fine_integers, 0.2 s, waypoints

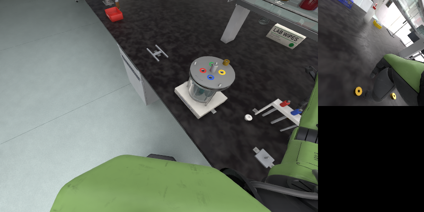R 477 -659 906, -13 0 -99, 2 -100 0, 23, tips 15 21 124, 15 73 125, 6 43 74, -10 40 66. Base. Camera 115 8 1407, 48 6 -87, 13 -99 0
47750,-65877,90584,-31344,-280,2060,2273,1513,2058,12424,1515,7324,12539,599,4337,7433,-987,3964,6571,0,0,0

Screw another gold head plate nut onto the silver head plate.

46886,-66314,89558,-31320,268,2195,2273,1530,2078,12389,1538,7301,12499,593,4345,7478,-989,3964,6582,2,0,3
